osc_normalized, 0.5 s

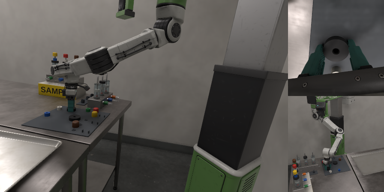R 649 382 21, 0 0 -100, -96 27 0, 50. Base. Camera -314 545 373, 79 -56 -24, -55 -83 12

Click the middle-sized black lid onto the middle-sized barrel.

[0.003, -0.008, 0.162, 0.000, 0.000, 0.000, 0.23, 0.000, 0.000, 0.000]
